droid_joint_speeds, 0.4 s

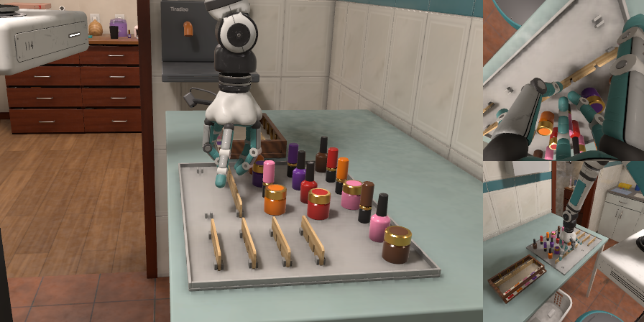R joints -12 41 120 0 19 -1, 481 91 57, 0 0 -100, 97 23 0, 15, tips 0 -16 146, 112 -36 130, 9 13 147, -9 13 147, -107 -35 135. Torso joints 858. Base. Camera 569 -847 394, -7 94 -33, 100 9 3

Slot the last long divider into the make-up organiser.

[0.00, 0.13, -0.05, 0.00, -0.08, 0.00, 0.90, 0.000, 0.000, 0.000, 0.000, 0.000, 0.000, 0.000, 0.000, 0.000, 0.000, 0.000, 0.000, 0.000, 0.000, 0.000, 0.000, 0.000, 0.000, 0.000]
